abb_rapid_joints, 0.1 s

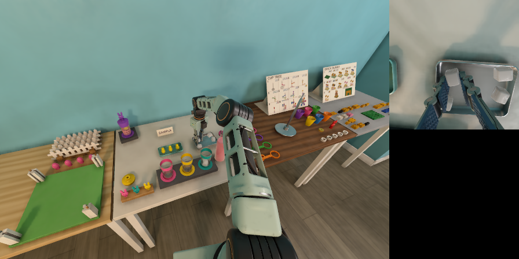R joints 13 74 30 50 -33 63 -20, 698 -14 26, 0 0 -100, 53 -85 0, 23. Torso joints 376. Base. Camera 3 122 740, 74 -12 -66, -16 -99 0
MoveAbsJ [13.5,73.9,30.2,50.4,-33.0,62.5,-19.7], vmax, fine, tool0;
g_MoveTo 23.5;
Set_torso [376.0];
Set_base [0.0,0.0,0.0];

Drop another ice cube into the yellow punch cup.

MoveAbsJ [13.9,70.7,30.6,51.8,-32.2,64.3,-19.6], vmax, fine, tool0;
g_MoveTo 19.3;
Set_base [0.0,0.2,0.0];
